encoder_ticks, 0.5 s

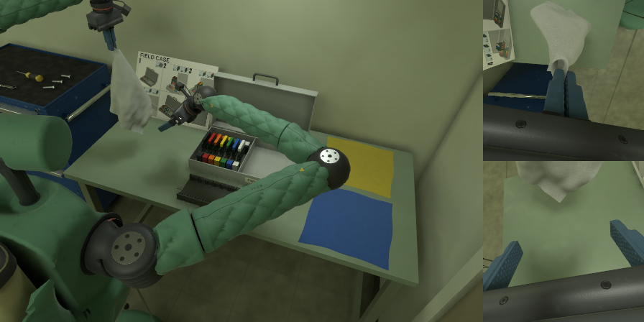R joints 106 49 -98 120 -56 43 149, 653 -12 1069, 0 77 -64, 100 0 0, 110. L joints 129 43 -94 101 122 -107 -37, 662 185 1324, 0 1 -100, -99 15 0, 2. Torso joints 563. Base. Camera -252 -603 1835, 70 22 -68, 33 -94 3
3252,2607,938,3412,1408,2536,3747,110,3520,2538,977,3195,3441,836,1626,2,563,0,0,2048

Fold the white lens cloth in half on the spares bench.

3252,2608,938,3413,1408,2535,3747,110,3512,2540,988,3196,3438,833,1414,5,563,0,0,2048
